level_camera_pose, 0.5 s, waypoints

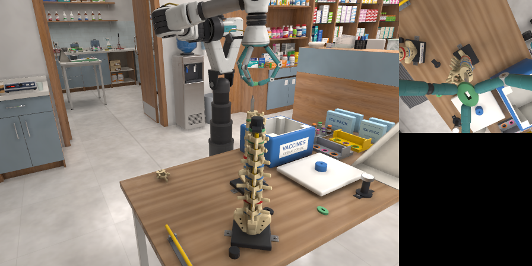R 172 202 880, 1 100 -1, 52 0 86, 27, tips 0 -19 166, 18 11 167, -17 11 167. Base. Camera 566, -1 36 93, 100 3 0
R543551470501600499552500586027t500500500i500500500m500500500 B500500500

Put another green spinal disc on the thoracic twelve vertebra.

R543562470500600500552500586013t500501499i495497498m505498498 B500501500
